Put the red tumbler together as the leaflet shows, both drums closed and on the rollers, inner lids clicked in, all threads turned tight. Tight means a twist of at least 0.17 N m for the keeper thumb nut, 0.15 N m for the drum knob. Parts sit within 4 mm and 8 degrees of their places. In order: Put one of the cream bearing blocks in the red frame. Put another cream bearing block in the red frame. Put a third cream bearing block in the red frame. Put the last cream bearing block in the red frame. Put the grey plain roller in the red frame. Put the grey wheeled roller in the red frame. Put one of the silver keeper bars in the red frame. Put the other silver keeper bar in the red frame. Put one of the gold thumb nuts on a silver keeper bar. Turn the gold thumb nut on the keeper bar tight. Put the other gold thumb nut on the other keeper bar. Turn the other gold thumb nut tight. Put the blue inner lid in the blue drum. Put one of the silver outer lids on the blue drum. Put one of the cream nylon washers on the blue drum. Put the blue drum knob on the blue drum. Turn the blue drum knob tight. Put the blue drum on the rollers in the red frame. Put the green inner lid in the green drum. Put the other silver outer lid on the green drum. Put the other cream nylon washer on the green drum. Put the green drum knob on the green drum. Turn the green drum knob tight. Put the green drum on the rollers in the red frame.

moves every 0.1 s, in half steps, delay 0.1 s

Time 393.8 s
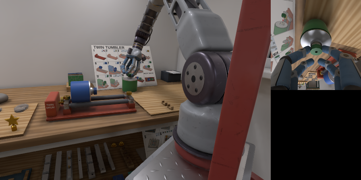C516 R493546483465590475556499417024t518481647i518521646m482512645r482487645e533448418

R499496504501580501500i498489497
R500496503501552501500i498490497m500499499r500501499
R501498501500522500500t500506498i498490497
Ri498490497
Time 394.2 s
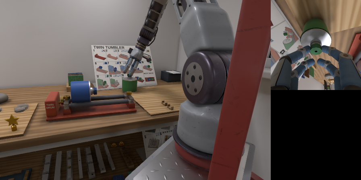C516 R493546485456590496508499400024t519481647i518520646m482510644r482489644e536439409

R500498500t500507498i498490497
Ri498489497m500499500r500501500
Rt500504499i499495499
R500498500500498500500t500499500i500500499m500501500r500499500
R500498500500490500500i500501500
